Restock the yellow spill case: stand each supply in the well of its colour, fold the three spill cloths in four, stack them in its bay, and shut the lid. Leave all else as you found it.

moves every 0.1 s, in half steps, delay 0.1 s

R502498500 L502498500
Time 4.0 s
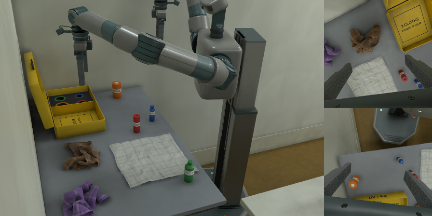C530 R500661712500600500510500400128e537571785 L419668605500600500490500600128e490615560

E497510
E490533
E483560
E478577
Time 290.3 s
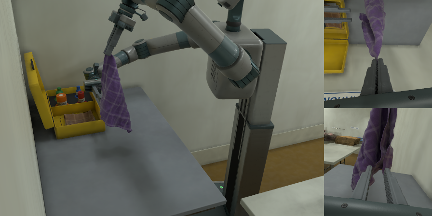C530 R439704624540503409409500460029e478680736 L446638600459587472556500417002e513569544

hold
hold
R511500489
R520500479
R529500466
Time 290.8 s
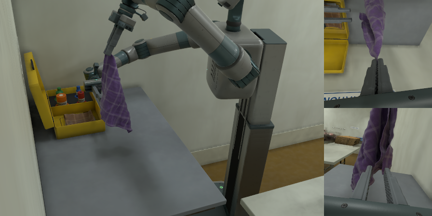C530 R439704623540503409409500460029e478680736 L446638600459587472556500417002e513569544

R531500456
R530498448
R528498446
R521498453
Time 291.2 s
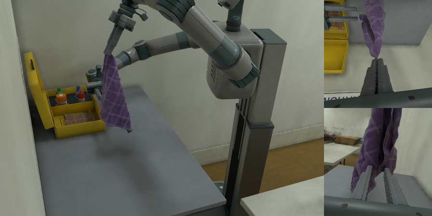C530 R443704617540503409409500460029e478682734 L446638600459587472556500417002e513569544

R517498463
R510498477
hold
hold
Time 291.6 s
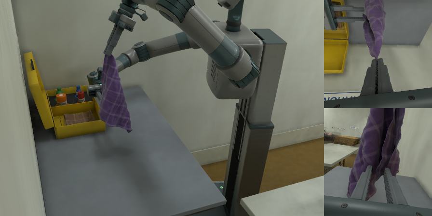C530 R446704610540503409409500460029e477683732 L446638600459587472556500417002e513569544

hold
hold
hold
hold
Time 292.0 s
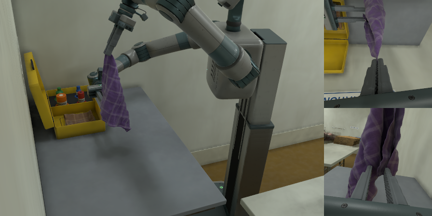C530 R446704610540503409409500460029e477683731 L446638600459587472556500417002e513569544

hold
hold
hold
hold
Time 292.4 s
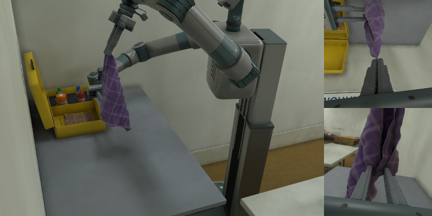C530 R446704610540503409408500460029e477683731 L446638600459587472556500417002e513569544

hold
hold
hold
hold
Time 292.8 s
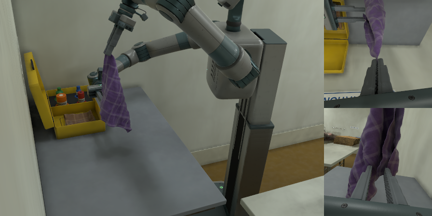C530 R446704610540503409408500460029e477683731 L446638600459587472556500417002e513569544

hold
hold
hold
hold
hold
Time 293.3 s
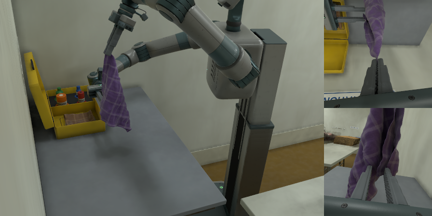C530 R446704610540503409408500460029e477683731 L446638600459587472556500417002e513569544

hold
hold
hold
hold
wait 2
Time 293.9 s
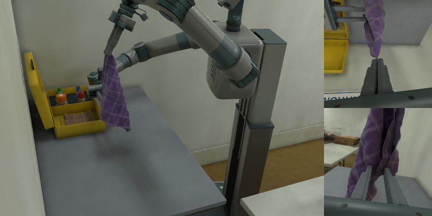C530 R446704610540503409408500460029e477683731 L446638600459587472556500417002e513569544

hold
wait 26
R502498506500500500493e496494498
R499500514
R494500524
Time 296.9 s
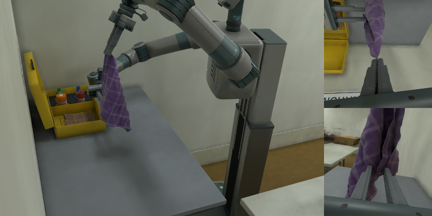C530 R446704610540503409409500460022e477683732 L446638600459587472556500417002e513569544

R492500529
R496502526
R501504518
R505502510
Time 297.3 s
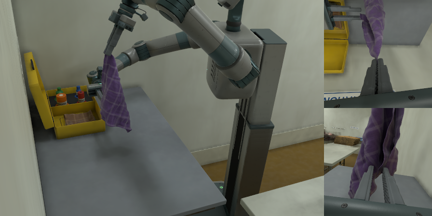C530 R445705615540503409408500460022e478682734 L446638600459587472556500417002e513569544

R504500504
hold
hold
hold
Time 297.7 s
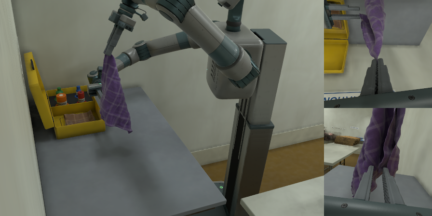C530 R445705616540503409408500460022e478682735 L446638600459587472556500417002e513569544

hold
hold
hold
hold
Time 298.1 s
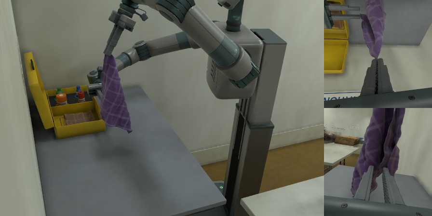C530 R445705616540503409408500460022e478682735 L446638600459587472556500417002e513569544

hold
hold
hold
hold
R507498492
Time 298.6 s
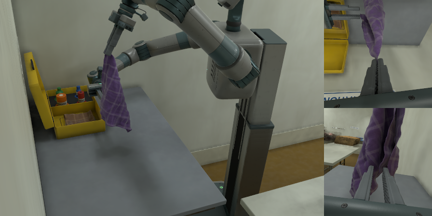C530 R445705616540503409409500460022e478682735 L446638600459587472556500417002e513569544

R511498487
R516498477
R516498473
R516498473
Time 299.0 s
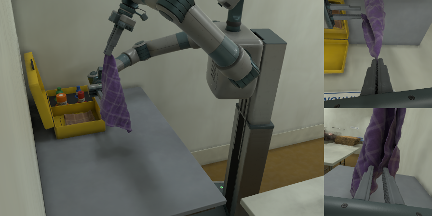C530 R446705614540503409409500460022e478683734 L446638600459587472556500417002e513569544

R514498477
hold
hold
hold
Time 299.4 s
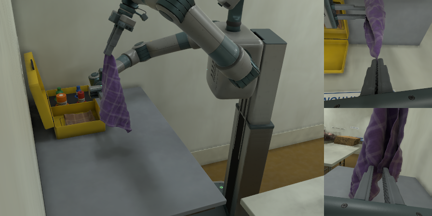C530 R448705610540503409409500460022e478683733 L446638600459587472556500417002e513569544

hold
hold
hold
hold
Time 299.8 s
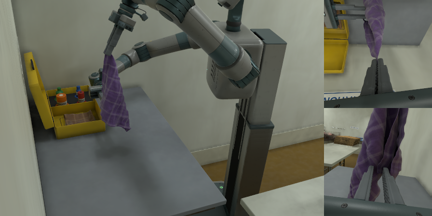C530 R448705610540503409408500460022e478683733 L446638600459587472556500417002e513569544

hold
hold
hold
hold
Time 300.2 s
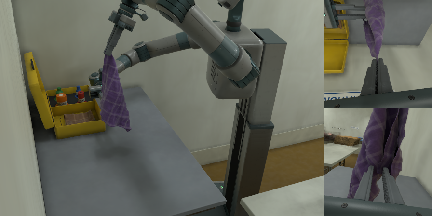C530 R448705610540503409409500460022e478683733 L446638600459587472556500417002e513569544

hold
R502506498500500500504
R502514500
R500526500
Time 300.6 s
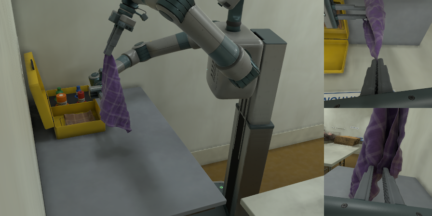C530 R448706610540503409408500460024e478683732 L446638600459587472556500417002e513569544

R498530500
R496526498
R494516498
R494506498
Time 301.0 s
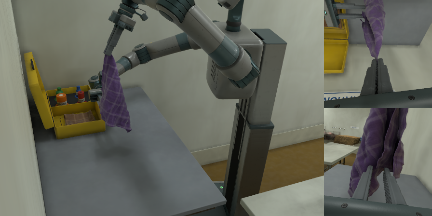C530 R447710610540503409408500460026e478686731 L446638600459587472556500417002e513569544

R498502498
hold
hold
hold
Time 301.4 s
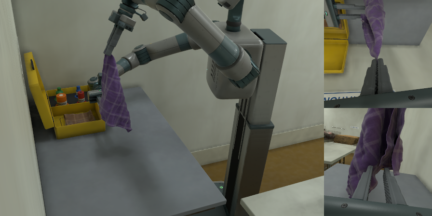C530 R446711610540503409409500460026e478687729 L446638600459587472556500417002e513569544

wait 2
R502496500
R500490500
R500482498
R500474498
R500470498e490480499
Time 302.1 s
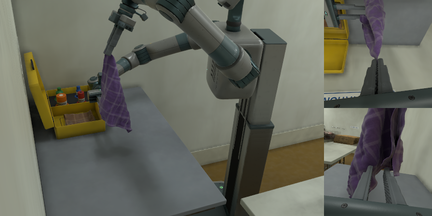C530 R446710610540503409409500460026e478686730 L446638600459587472556500417002e513569544

R500472498
R502476500
hold
hold
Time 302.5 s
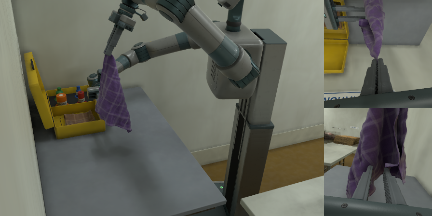C530 R446706610540503409408500460026e477683731 L446638600459587472556500417002e513569544

hold
hold
R502498498
hold
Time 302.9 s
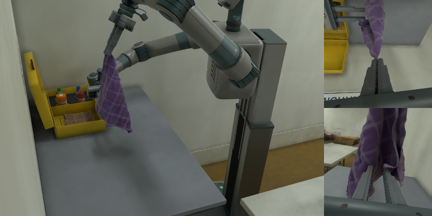C530 R446705610540503409409500460026e477683731 L446638600459587472556500417002e513569544

hold
R502506500500500500504
R502514500
R502524500
R502528500
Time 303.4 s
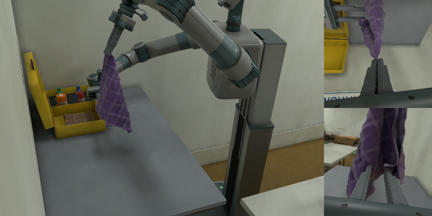C530 R446707610540503409408500460030e477683731 L446638600459587472556500417002e513569544

R494524496
R484518493
R481508491
R483504491
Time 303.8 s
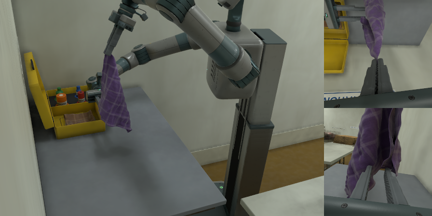C530 R444711610540503409409500460030e477686728 L446638600459587472556500417002e513569544

R488500493
hold
hold
hold
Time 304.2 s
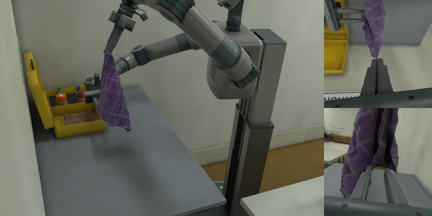C530 R442711609540503409409500460030e476686725 L446638600459587472556500417002e513569544

hold
hold
hold
hold
hold
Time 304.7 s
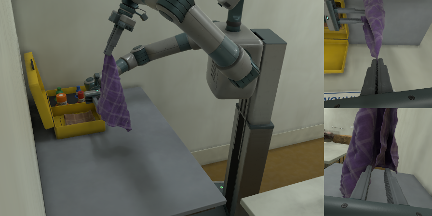C530 R442711609540503409409500460030e476686725 L446638600459587472556500417002e513569544

hold
hold
hold
R504492500
R504486498
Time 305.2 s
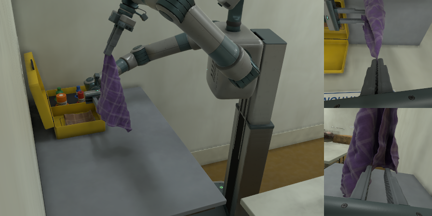C530 R442711609540503409409500460030e476686725 L446638600459587472556500417002e513569544

R502478498
R502476498
R502474500
R504474500
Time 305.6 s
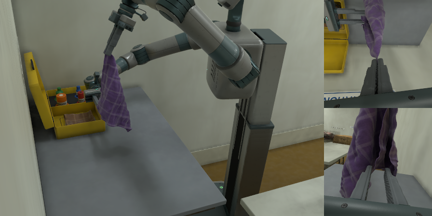C530 R442709608540503409408500460030e476685726 L446638600459587472556500417002e513569544

R502476498
R502480498
hold
hold
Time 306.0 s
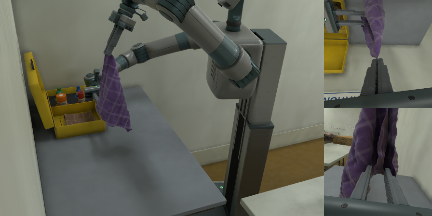C530 R442705608540503409408500460030e475683727 L446638600459587472556500417002e513569544

hold
hold
hold
hold
R504498500502500500493
